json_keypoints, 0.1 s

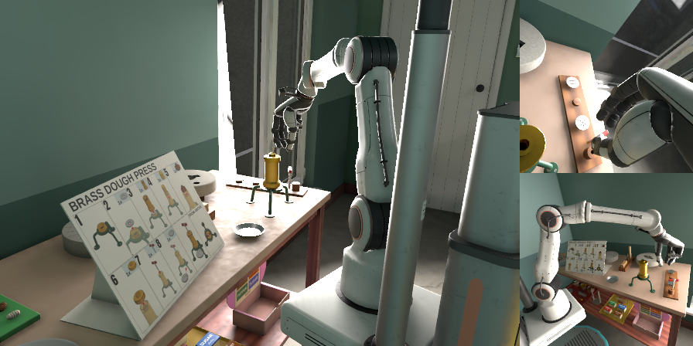R 633 -340 198, -1 0 -100, 95 -31 -1, 28, tips 22 42 176, 33 92 178, 9 91 178, -14 57 94, -30 56 85. Base. Camera -324 776 548, 66 -68 -30, -71 -70 2
{"arm": {"points": [633.4, -339.6, 318.0, 609.8, -332.4, 198.2, 655.5, -347.4, 197.9], "thumb": [21.6, 41.9, 176.5], "index": [33.4, 91.6, 178.1], "middle": [8.6, 90.9, 178.2], "ring": [-14.4, 56.9, 94.1], "little": [-30.4, 55.8, 85.0]}, "base": [0.0, 0.0, 0.000]}

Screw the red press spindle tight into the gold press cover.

{"arm": {"points": [635.9, -347.9, 306.7, 612.3, -344.3, 186.7, 659.7, -351.6, 186.7], "thumb": [21.5, 41.3, 176.6], "middle": [8.6, 90.8, 178.2], "ring": [-14.7, 56.8, 93.5], "little": [-30.0, 55.8, 85.1]}, "base": [0.1, -0.2, 0.000]}
